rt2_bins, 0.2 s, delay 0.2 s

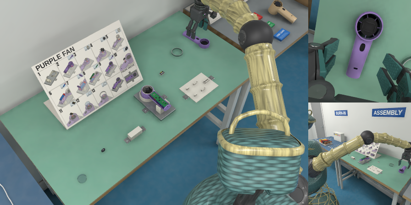R 968 -453 58, 0 1 -100, -33 94 1, 84. Base. Camera -123 335 1189, 54 -27 -79, -44 -90 0

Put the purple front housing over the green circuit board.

0 128 128 124 128 128 128 117 128 128 128
